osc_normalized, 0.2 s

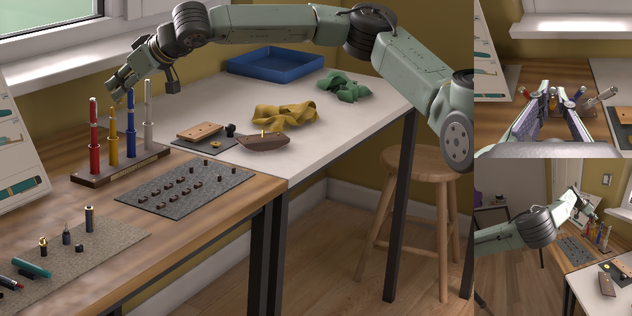R 970 38 191, 76 -5 -65, -6 -100 0, 13. Base. Camera -15 1311 680, 45 -81 -37, -87 -49 4

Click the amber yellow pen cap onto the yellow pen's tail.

[0.069, 0.004, -0.013, 0.000, 0.000, 0.000, 1.00, 0.000, 0.000, 0.000]
